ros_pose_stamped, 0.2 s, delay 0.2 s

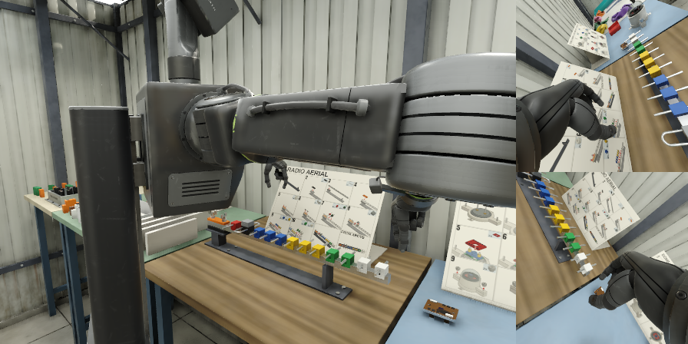R 413 -248 214, 0 0 -100, 64 77 0, 20, tips 12 17 105, 12 62 105, 6 36 62, -8 34 55, -18 33 49. L 404 246 234, 0 -1 -100, -70 72 -1, 25, tips 12 -13 104, 12 -66 105, 6 -36 62, -8 -34 55, -18 -33 50. Base. Camera -86 -640 454, 42 89 -17, 90 -43 -1
right_pose: {position: {x: 0.4130, y: -0.2478, z: 0.2143}, orientation: {x: -0.340, y: -0.940, z: -0.002, w: 0.001}}
right_gripper: {position: 0.0196}
right_thumb: {thumb_x: 0.0123, thumb_y: 0.0169, thumb_z: 0.1047}
right_index: {index_x: 0.0123, index_y: 0.0619, index_z: 0.1054}
right_middle: {middle_x: 0.0056, middle_y: 0.0364, middle_z: 0.0625}
right_ring: {ring_x: -0.0084, ring_y: 0.0336, ring_z: 0.0552}
right_little: {little_x: -0.0184, little_y: 0.0332, little_z: 0.0494}
left_pose: {position: {x: 0.4039, y: 0.2462, z: 0.2335}, orientation: {x: 0.377, y: -0.926, z: 0.003, w: 0.000}}
left_gripper: {position: 0.0254}
left_thumb: {thumb_x: 0.0124, thumb_y: -0.0132, thumb_z: 0.1041}
left_index: {index_x: 0.0122, index_y: -0.0661, index_z: 0.1051}
left_middle: {middle_x: 0.0056, middle_y: -0.0362, middle_z: 0.0620}
left_ring: {ring_x: -0.0085, ring_y: -0.0341, ring_z: 0.0554}
left_little: {little_x: -0.0180, little_y: -0.0326, little_z: 0.0498}
base: {forward: 0.0000, left: 0.0000, turn_left: 0.000}

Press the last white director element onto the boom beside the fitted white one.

right_pose: {position: {x: 0.4133, y: -0.2481, z: 0.2141}, orientation: {x: -0.340, y: -0.940, z: -0.001, w: 0.001}}
right_gripper: {position: 0.0192}
right_thumb: {thumb_x: 0.0124, thumb_y: 0.0170, thumb_z: 0.1048}
right_index: {index_x: 0.0126, index_y: 0.0612, index_z: 0.1047}
right_middle: {middle_x: 0.0055, middle_y: 0.0366, middle_z: 0.0619}
right_little: {little_x: -0.0180, little_y: 0.0333, little_z: 0.0487}
left_pose: {position: {x: 0.4023, y: 0.2610, z: 0.2359}, orientation: {x: 0.384, y: -0.923, z: -0.001, w: 0.002}}
left_gripper: {position: 0.0255}
left_thumb: {thumb_x: 0.0126, thumb_y: -0.0132, thumb_z: 0.1041}
left_index: {index_x: 0.0122, index_y: -0.0660, index_z: 0.1051}
left_middle: {middle_x: 0.0056, middle_y: -0.0364, middle_z: 0.0617}
left_ring: {ring_x: -0.0085, ring_y: -0.0341, ring_z: 0.0556}
left_little: {little_x: -0.0173, little_y: -0.0327, little_z: 0.0494}
base: {forward: 0.0001, left: 0.0000, turn_left: 0.000}
